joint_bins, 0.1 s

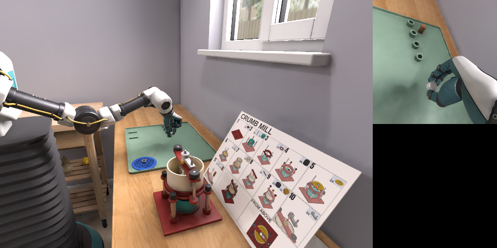R joints 57 -5 56 17 -78 -34, 691 -121 73, 0 -1 -100, 79 62 0, 14, tips 15 30 124, 24 60 126, 6 60 125, -10 40 60, -21 39 55. Torso joints 308. Base. Camera 298 -992 490, 45 82 -36, 88 -48 1

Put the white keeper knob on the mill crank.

123 135 144 130 119 137 1 128 129 128 128 127 127 128 128 128 128 129 128 128 129 126 128 128 128 128
